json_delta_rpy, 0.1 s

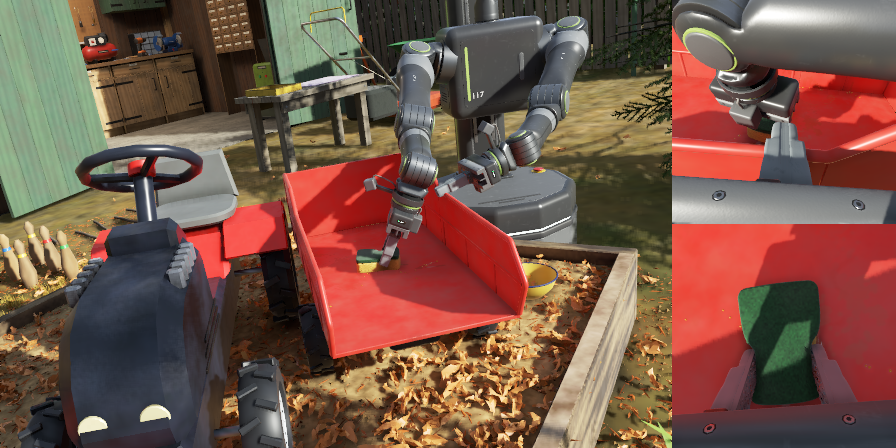R 682 -444 192, -8 -43 -90, -98 18 0, 45. L 636 -298 309, 13 -95 -29, -99 -14 0, 0. Camera 1892 -541 687, -95 0 -32, 5 99 -15

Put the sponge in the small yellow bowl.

{"right": {"position": {"x": 6.8, "y": 5.0, "z": -0.4}, "rotation": {"roll": 0.8, "pitch": 0.2, "yaw": 4.0}, "grip": 0.40}}
